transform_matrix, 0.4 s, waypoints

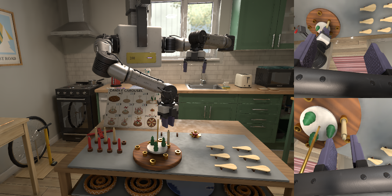R 471 16 1025, 0 0 -100, -22 98 0, 28. L 406 204 1287, 5 -10 -99, 70 71 -3, 90. Base. Camera 1216 -350 1360, -92 31 -23, 33 95 -1
right matrix: -0.975 -0.220 0.004 0.471 -0.220 0.975 0.005 0.016 -0.005 0.004 -1.000 1.025; gripper: 0.028
left matrix: -0.711 0.701 0.053 0.406 0.695 0.712 -0.097 0.204 -0.106 -0.033 -0.994 1.287; gripper: 0.090
base: 0.000 0.000 0.000

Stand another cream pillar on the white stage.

right matrix: -0.956 -0.295 -0.001 0.408 -0.295 0.956 0.001 -0.049 0.000 0.002 -1.000 1.081; gripper: 0.036
left matrix: -0.709 0.703 0.053 0.406 0.697 0.710 -0.099 0.204 -0.107 -0.034 -0.994 1.287
